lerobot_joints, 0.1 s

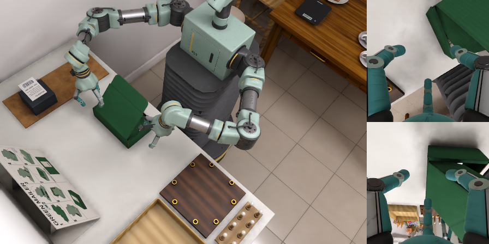R joints 90 37 -76 77 135 -112 -75, 586 -194 149, 2 30 -96, -89 45 12, 75, tips 0 -46 147, 39 23 147, -39 23 147. L joints 100 37 -92 103 -106 91 -50, 509 105 145, 7 -27 -96, 1 -96 27, 91, tips 0 54 147, 47 -27 147, -47 -27 147. Torso joints 263. Base. Camera 1044 561 1489, -43 -26 -86, -68 73 11
{"right_j1.pos": 89.6, "right_j2.pos": 37.1, "right_j3.pos": -75.6, "right_j4.pos": 77.3, "right_j5.pos": 135.1, "right_j6.pos": -111.7, "right_j7.pos": -74.6, "right_grip.pos": 53, "right_thumb_x.pos": 0.0, "right_thumb_y.pos": -46.1, "right_thumb_z.pos": 146.6, "right_index_x.pos": 39.2, "right_index_y.pos": 22.6, "right_index_z.pos": 146.5, "right_middle_x.pos": -39.2, "right_middle_y.pos": 22.7, "right_middle_z.pos": 146.6, "left_j1.pos": 99.7, "left_j2.pos": 36.6, "left_j3.pos": -91.7, "left_j4.pos": 102.9, "left_j5.pos": -106.3, "left_j6.pos": 90.8, "left_j7.pos": -49.9, "left_grip.pos": 64, "left_thumb_x.pos": 0.0, "left_thumb_y.pos": 53.5, "left_thumb_z.pos": 146.7, "left_index_x.pos": 46.8, "left_index_y.pos": -26.7, "left_index_z.pos": 147.0, "left_middle_x.pos": -46.6, "left_middle_y.pos": -26.6, "left_middle_z.pos": 146.7, "t1.pos": 262.5, "forward.pos": 0.0, "left.pos": 0.0, "turn_left.pos": 0.0}

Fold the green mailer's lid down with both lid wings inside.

{"right_j1.pos": 88.2, "right_j2.pos": 30.3, "right_j3.pos": -74.7, "right_j4.pos": 70.2, "right_j5.pos": 133.5, "right_j6.pos": -113.7, "right_j7.pos": -82.8, "right_grip.pos": 53, "right_thumb_x.pos": 0.0, "right_thumb_y.pos": -46.5, "right_thumb_z.pos": 146.6, "right_index_x.pos": 39.8, "right_index_y.pos": 22.9, "right_index_z.pos": 146.5, "right_middle_x.pos": -38.9, "right_middle_y.pos": 22.5, "right_middle_z.pos": 146.5, "left_j1.pos": 101.5, "left_j2.pos": 38.1, "left_j3.pos": -94.3, "left_j4.pos": 116.2, "left_j5.pos": -111.2, "left_j6.pos": 91.3, "left_j7.pos": -48.6, "left_grip.pos": 65, "left_thumb_x.pos": 0.0, "left_thumb_y.pos": 53.1, "left_thumb_z.pos": 146.6, "left_index_x.pos": 47.2, "left_index_y.pos": -26.8, "left_index_z.pos": 147.0, "left_middle_x.pos": -46.5, "left_middle_y.pos": -26.3, "left_middle_z.pos": 146.6, "t1.pos": 262.5, "forward.pos": 0.0, "left.pos": 0.0, "turn_left.pos": 0.0}
